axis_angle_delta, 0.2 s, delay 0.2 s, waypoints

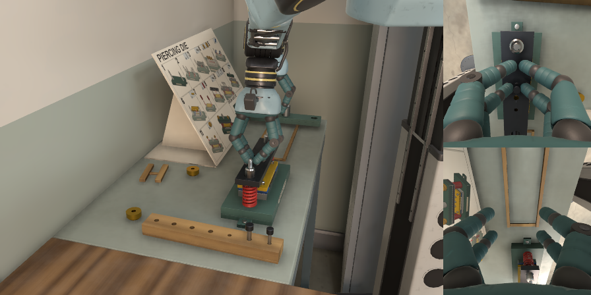R 276 -129 937, 0 0 -100, -96 27 0, 57, tips 18 -37 131, 19 36 131, -19 36 130, -19 -37 131. L 328 161 928, 6 20 -98, 96 -27 0, 2, tips 19 10 129, 19 -8 129, -19 -13 130, -19 12 130. Base. Camera 376 906 1273, 2 -92 -40, -100 -2 -1

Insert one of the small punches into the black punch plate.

right position: 0.0 0.0 0.0; gripper: 5.7; thumb: 0.0 0.0 0.0; index: 0.0 0.0 0.0; middle: 0.0 0.0 0.0; ring: 0.0 0.0 0.0
left position: 0.0 0.0 0.0; rotation: -0.87 -0.50 -0.04 0.5; gripper: 2.2; thumb: 0.0 1.0 0.2; index: 0.0 -1.2 0.3; middle: 0.0 -0.7 0.1; ring: 0.0 0.7 0.1
base: 0.0 0.0 0.0
